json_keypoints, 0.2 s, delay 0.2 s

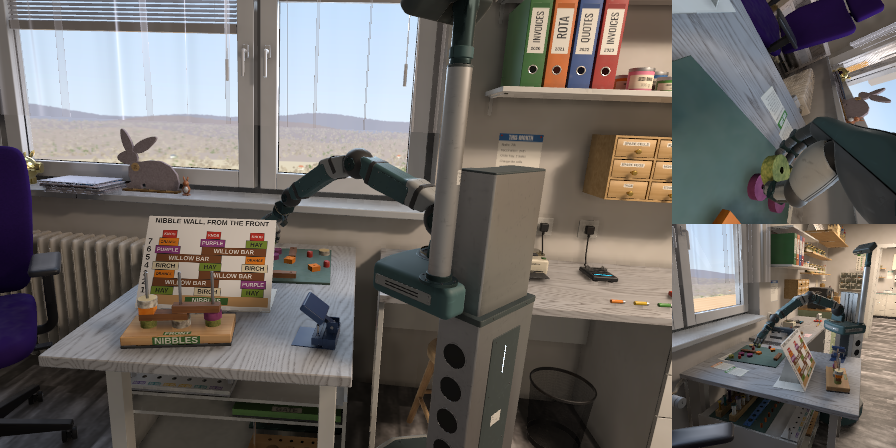R 829 84 868, 24 -33 -91, 82 58 0, 34, tips 15 21 124, 24 70 126, 6 70 125. Base. Camera -622 975 1341, 74 -63 -23, -64 -77 4
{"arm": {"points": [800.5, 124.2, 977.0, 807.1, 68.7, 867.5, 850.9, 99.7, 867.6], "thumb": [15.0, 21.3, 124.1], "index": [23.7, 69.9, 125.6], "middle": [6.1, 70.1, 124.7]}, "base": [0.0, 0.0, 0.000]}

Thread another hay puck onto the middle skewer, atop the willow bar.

{"arm": {"points": [776.3, 148.2, 1071.5, 790.8, 97.3, 962.1, 821.1, 120.5, 962.0], "thumb": [17.0, 37.6, 121.3], "index": [22.7, 60.9, 123.6], "middle": [6.1, 63.2, 123.0]}}
